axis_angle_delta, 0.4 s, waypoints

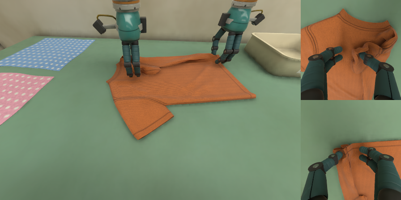R 593 -260 32, 1 0 -100, -100 -8 -1, 40, tips 0 -29 145, 12 28 146, -12 28 147. L 500 52 39, 0 0 -100, 100 7 0, 41, tips 0 29 145, 12 -28 147, -12 -28 147. Base. Head 0 49. Camera 186 0 235, 66 0 -75, 0 -100 0

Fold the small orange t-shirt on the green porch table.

right position: -2.6 -0.2 4.5; rotation: 0.56 0.13 -0.82 0.1; thumb: 0.0 0.0 0.0; index: 0.0 0.0 0.0; middle: 0.0 0.0 0.0
left position: -2.7 -0.2 4.8; rotation: -0.26 0.50 -0.82 0.1; gripper: 4.1; index: 0.0 -0.1 0.0; middle: 0.0 0.0 0.0
base: 0.0 0.0 0.0
